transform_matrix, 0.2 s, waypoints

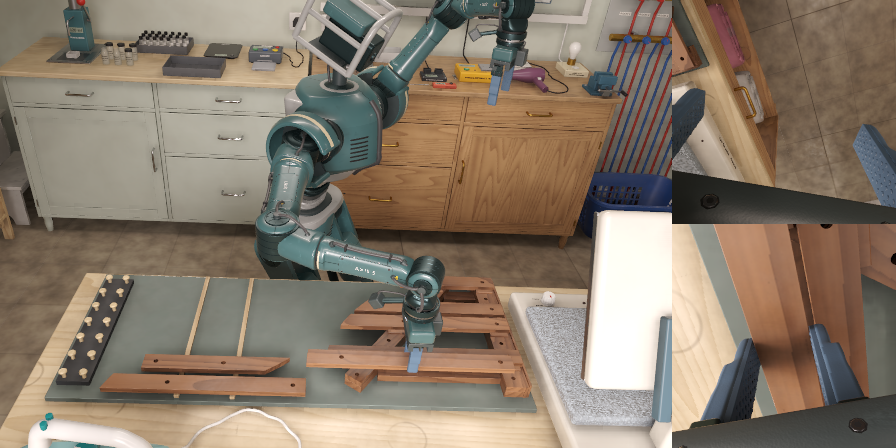R 476 -475 88, -1 0 -100, -49 87 1, 38. L 415 117 451, 1 0 -100, 0 100 0, 110. Base. Camera 708 -1306 952, -38 75 -55, 87 48 5
right matrix: -0.869 -0.495 -0.008 0.476 -0.495 0.869 0.003 -0.475 0.006 0.006 -1.000 0.088; gripper: 0.038
left matrix: -1.000 0.000 0.006 0.415 0.000 1.000 0.000 0.117 -0.006 0.000 -1.000 0.451; gripper: 0.110
base: 0.000 0.000 0.000

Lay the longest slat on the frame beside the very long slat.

right matrix: -0.868 -0.496 -0.001 0.500 -0.496 0.868 0.000 -0.467 0.001 0.001 -1.000 0.081; gripper: 0.035
left matrix: -1.000 0.000 0.005 0.414 0.000 1.000 0.000 0.117 -0.005 0.000 -1.000 0.451
